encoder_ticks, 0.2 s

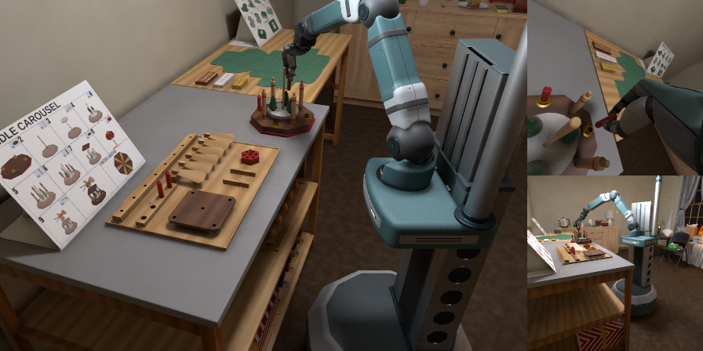R joints 66 29 87 26 0, 339 -588 908, 1 -1 -100, 41 -91 1, 3, tips 15 33 124, 16 56 126, 7 45 63. Torso joints 474. Base. Camera 423 937 1486, 1 -83 -56, -100 -1 -1
2799,2381,3034,2347,2048,3,15,33,124,16,56,126,7,45,63,474,0,0,2048

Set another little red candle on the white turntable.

2803,2407,3058,2293,2051,0,16,45,121,18,44,121,7,44,63,474,0,0,2048
